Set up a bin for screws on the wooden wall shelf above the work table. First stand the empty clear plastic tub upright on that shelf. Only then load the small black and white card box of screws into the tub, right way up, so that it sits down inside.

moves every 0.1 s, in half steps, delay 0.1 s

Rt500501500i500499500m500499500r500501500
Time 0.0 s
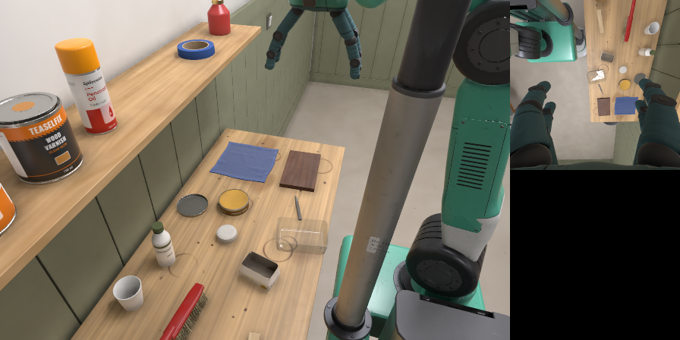C538 R528557395500600500405500530126t518426647i518574647m482574647r482426647e580535358

R496510506498500498500t500512500i500488500m500488500r500512500
R492524516494498498500
R486542530488498496500t500511499i500489499m500489499r500511499
R484556538484496494500t500507499i500490499m500490499r500510499
R481570546482496494500t500506500i500489500m500489500r500511500
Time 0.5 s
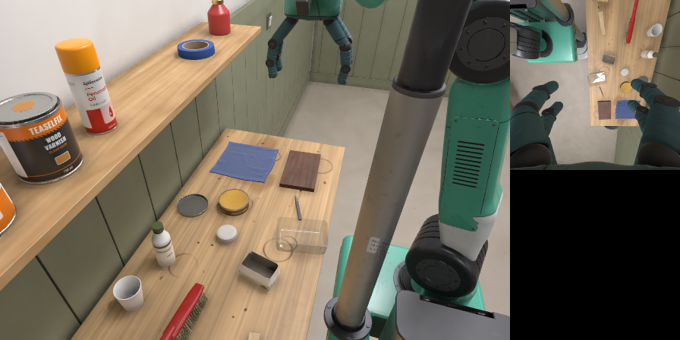C538 R525565400503600493404505529102t518441646i518559647m482559647r482441647e576536362

R479582552478494494500t500505500i500488500m500488500r500512500
R479590556478496494500t500505500i500488500m500488500r500512500
R479596560476496494500t500507500i500488500m500488500r500512500
R481598558476496498500t500508500i500488500m500488500r500512500
R483600556476494500500t500509500i500488500m500488500r500512500
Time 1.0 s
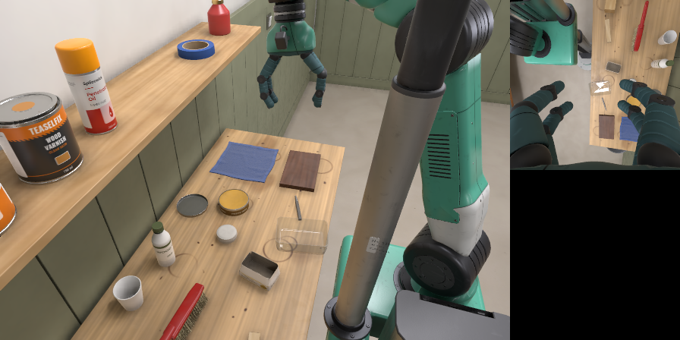C538 R521587413508596473404514523075t518450647i518541647m482541647r482459647e567541376

R487602554478494500500t500509500i500488500m500488500r500512500
R487602552480496500500t500509500i500488500m500488500r500512500
R489604550480498502500t500511500i500488500m500488500r500512500
R491606548480498502500t500512500i500489500m500489500r500511500
R493604546480496504500t500512500i500495500m500495500r500505500
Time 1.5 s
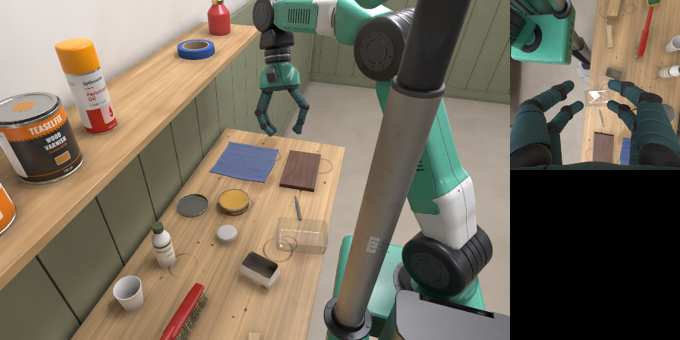C538 R518613426509589456403518516041t518466647i518524647m482524647r482476647e558551393

R495606544480496504500t500512500i500496500m500496500r500504500
R497608542482498506500t500501499i500497499m500497499r500503499
R500610540484500508500t500508497i500485495m500485495r500515495
R500606538484498508500t500505500i500499500m500499500r500501500
R500608536484498508500t500512497i500487495m500487495r500513495
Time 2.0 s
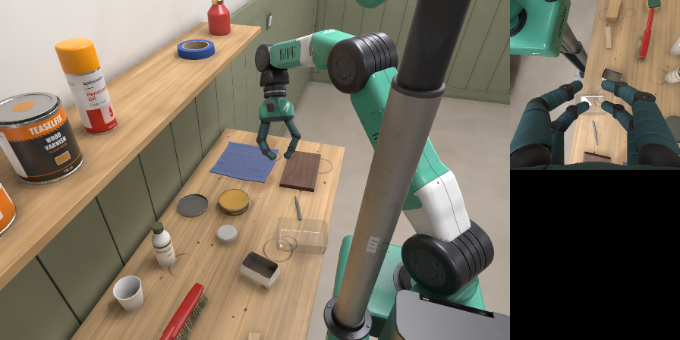C538 R517640436506581442402515511018t518479645i518513644m482513644r482487644e552566411

R502612534486500508500t500520493i500476488m500476488r500524488
R504610532488502510500t500499501i500506502m500506502r500494502
R506612528488500510500
R506612526488500510500
R506612522490502510500t500496502
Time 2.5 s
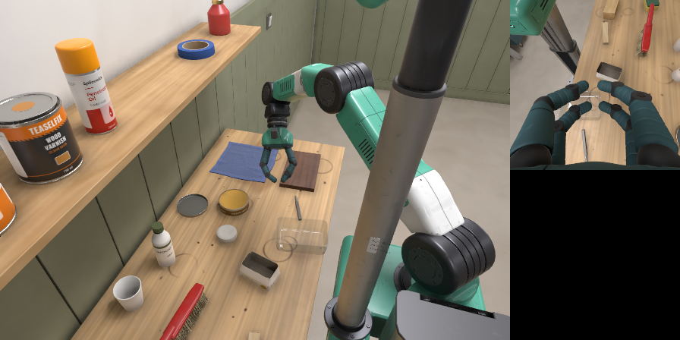C538 R518665443500574433401509510017t518482646i518515645m482516646r482484646e550582424

R508614518492502512500
R508610512492502512500
R506606508494502510500
R504592502496502506500
R502580492
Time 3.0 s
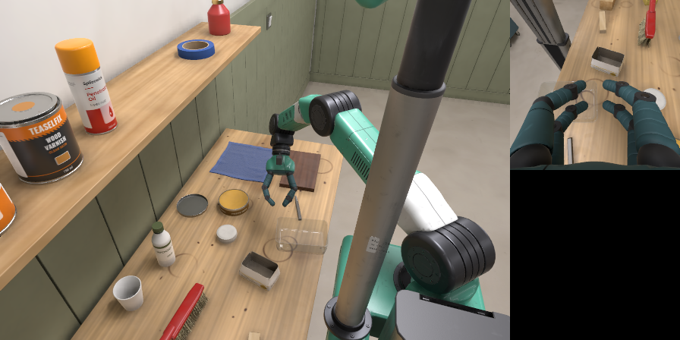C538 R519695446493568427401501511023t518480647i518519647m482519647r482481646e550608436

R500560486500500502500
R498546484
R498528488
R498514494
R500502498
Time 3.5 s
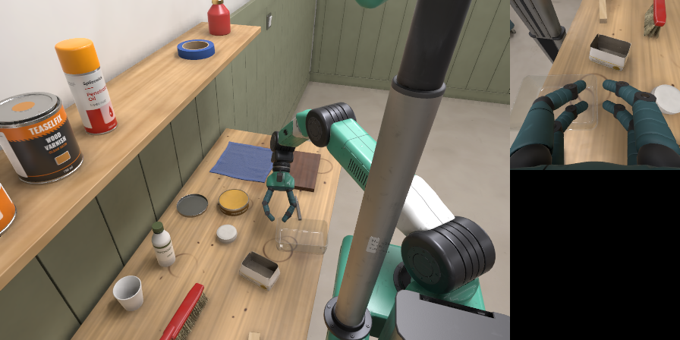C538 R519705443492568427401500511023t518480647i518519647m482519647r482481647e549614437

hold
hold
R500520492
R498542484
R496558476
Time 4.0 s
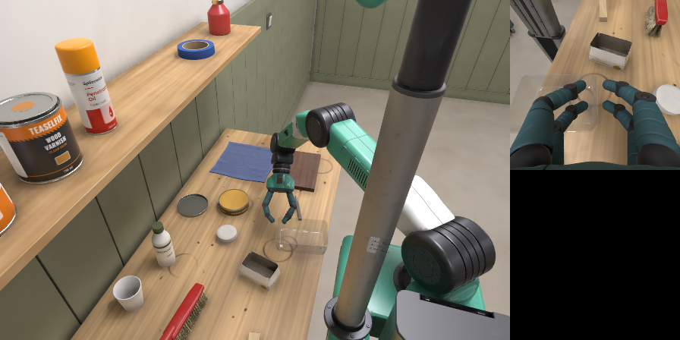C538 R519709441492568427401500511023t518480647i518519647m482519647r482481647e548615437

R496558478
R498548482
R500536488
R500518494
hold
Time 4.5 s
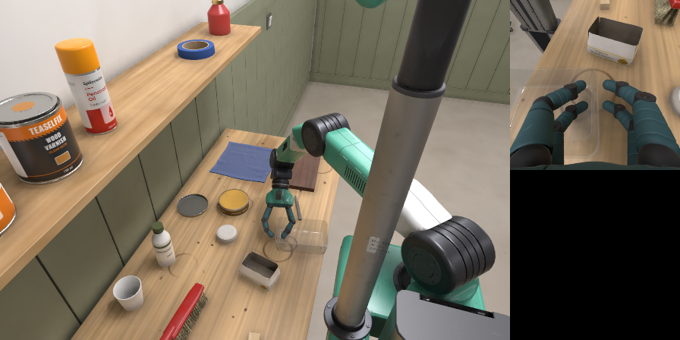C538 R518719438492568427401500511023t518480647i518519647m482519647r482481647e547621437

hold
R500500500
hold
Rt500506500i500495500m500495500r500505500
hold
Rt500506500i500495500m500495500r500505500
Rt500506500i500495500m500495500r500505500
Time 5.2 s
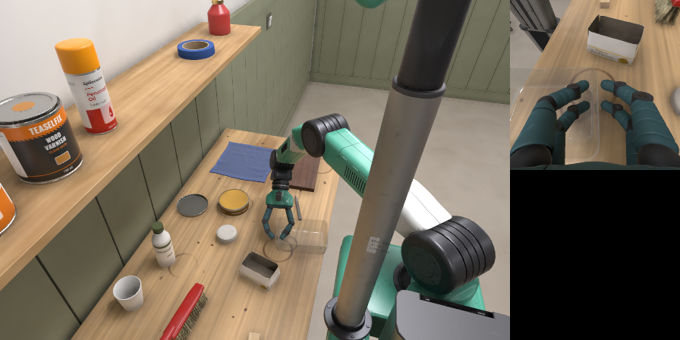C538 R518719437492568427401500511013t518486647i518515647m482515647r482485647e547622437

Rt500506500i500495500m500495500r500505500
Rt500506500i500495500m500495500r500505500
Rt500506500i500495500m500495500r500505500
Rt500505500i500495500m500495500r500505500
Rt500501500i500499500m500495500r500503500
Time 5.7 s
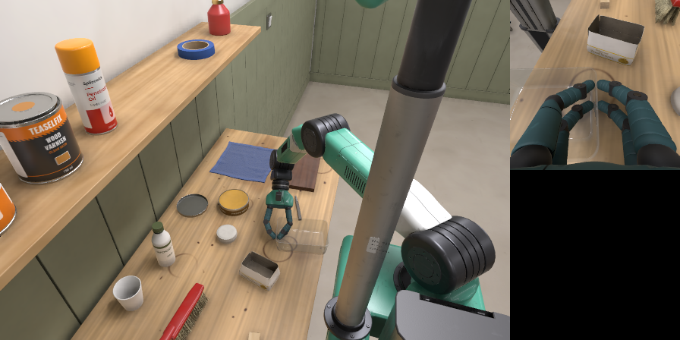C538 R518719437492568427401500511001t518493647i518510647m482509647r482490647e547622437

Rt500503498i500495497m500497498r500504498
Rt500508496i500488494m500491495r500510495
Rt500512494i500483492m500486492r500516492
Rt500512494i500482492m500485493r500516492
R500498500
R500486500
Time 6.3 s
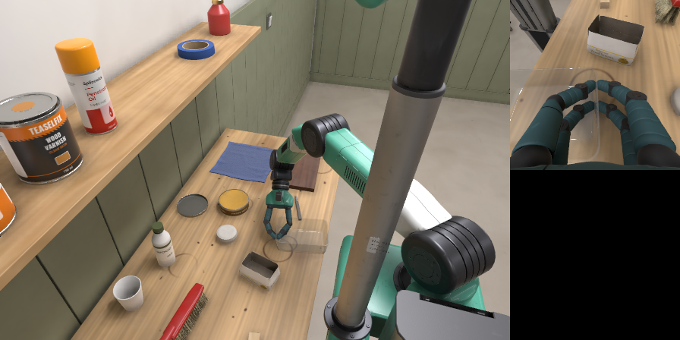C538 R518719437492568427401500511000t518495646i518509646m482507646r482493646e547622437

R500472500
R500454500
R500440500
R500440500
R500450500
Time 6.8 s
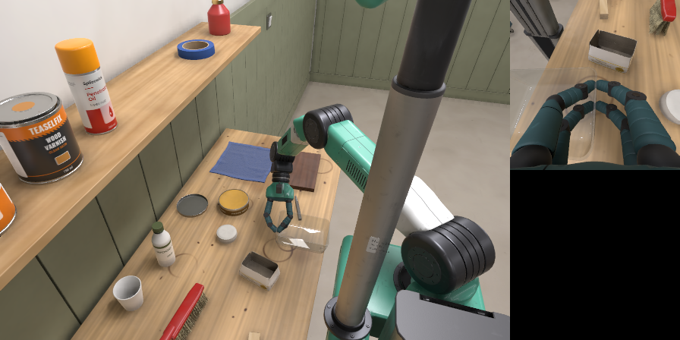C538 R518708437492568427401500511000t518495646i518508646m482507646r482493646e548612435

R500470500
hold
hold
hold
R494484502500504500500
R488466506500510500500
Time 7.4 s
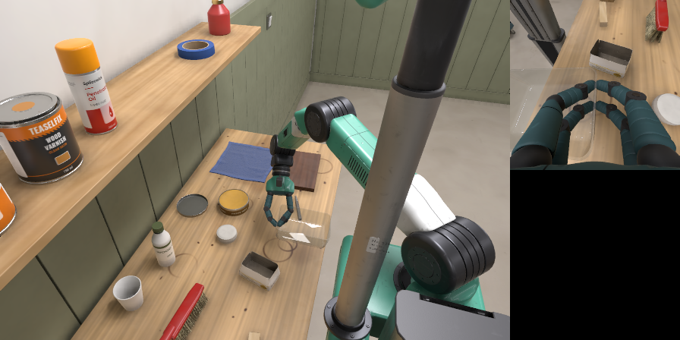C538 R518704437492568427401500511000t518495646i518508646m482507646r482493646e548608435

R482446508500514500500
R480436508500518500500
R476426510500520500500
R472416510500522500500
R470404512500526500500
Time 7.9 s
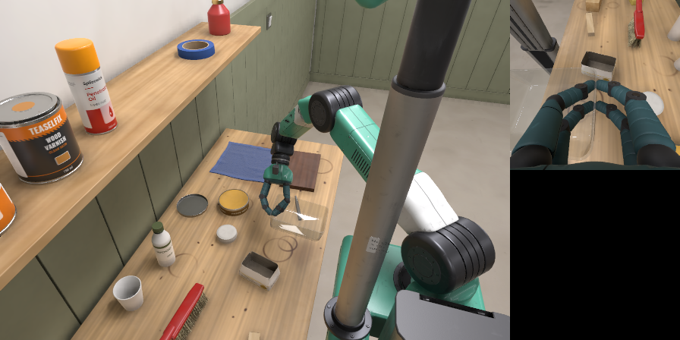C538 R514691439483568429403500523000t518495646i518508646m482507646r482493646e550599433

R466394512500530500500
R466388512500530500500
R466388510498530500500
R468386510498532500500
R470386510498532500500
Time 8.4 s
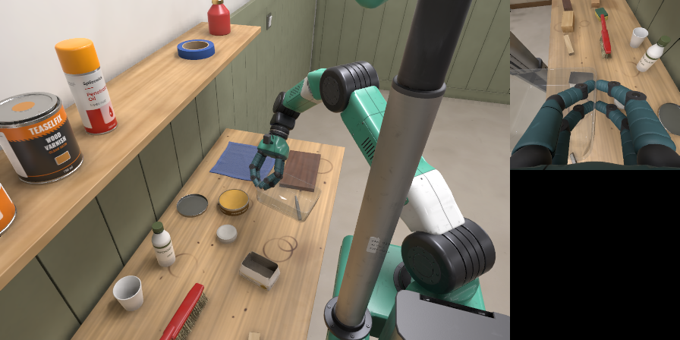C538 R504662442464568436413500549000t518495646i518508646m482507646r482493646e555578424

R470382510500532500500
R470386508500532500500
R472386506500534500500
R474386506500534500500
R474384506500534500500
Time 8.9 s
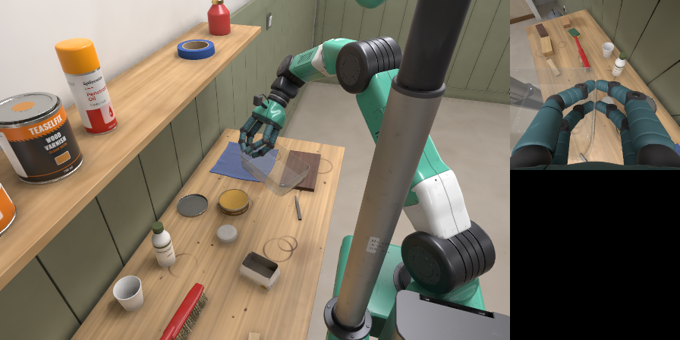C538 R496633445448569449430500572000t518495646i518508646m482507646r482493646e560562412

R474382506500536502500
R476382504500536502500
R478384502500538500500
R476384502500540500500
R474386500500540500500
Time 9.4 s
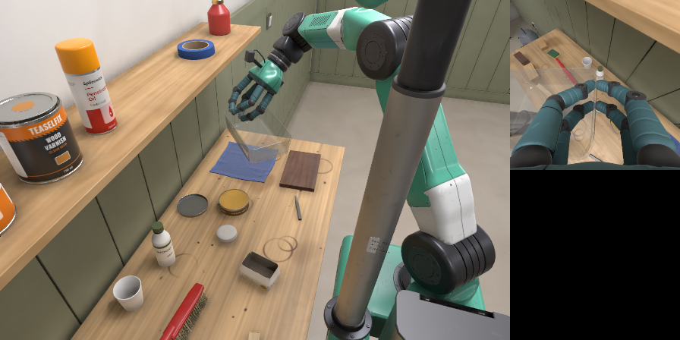C538 R490604447435569468456500590000t518495646i518508646m482507646r482493646e565551398

R472392500498540500500
R470400502500542500500
R462414506500542502500
R454426507500542502500
R444442511500542500500
